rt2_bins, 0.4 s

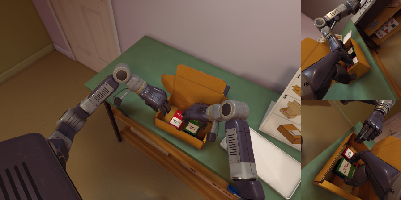R 571 -15 859, 14 1 -99, -9 100 0, 48, tips 15 14 124, 23 77 125, 6 77 125, -10 42 56, -22 42 51. L 526 129 887, 22 -19 -96, -9 97 -21, 24, tips 15 -27 125, 24 -66 125, 6 -66 125, -10 -40 66, -21 -39 60. Base. Camera 140 -143 1598, 46 39 -80, 61 -79 -3

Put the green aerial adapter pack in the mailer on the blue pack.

0 129 128 128 128 128 128 167 128 128 128 128 128 128 128 128 128 128 128 128 128 128 128 128 128 120 128 128 128 192 128 128 128 128 128 128 128 128 128 128 128 128 128 128 128 128 128 128
